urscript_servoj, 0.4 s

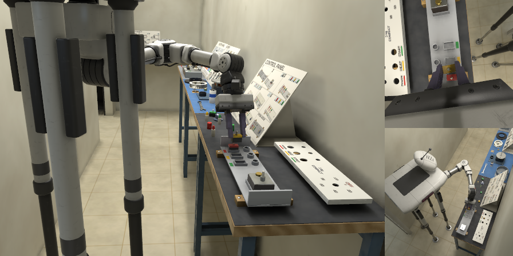R joints 7 95 89 124 74 63 26, 294 -421 90, -42 -21 -88, -46 89 0, 29. Torso joints 606. Base. Camera -611 -528 405, 91 25 -32, 27 -96 3
servoj([0.1146, 1.6531, 1.5562, 2.1566, 1.2876, 1.0921, 0.4509])
rq_move(188)
set_torso([0.606])
set_base([0.000, 0.000, 0.0000])

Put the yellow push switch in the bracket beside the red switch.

servoj([0.1833, 1.6061, 1.6119, 2.1172, 1.3140, 1.0884, 0.5495])
rq_move(254)
set_base([0.000, 0.000, 0.0001])
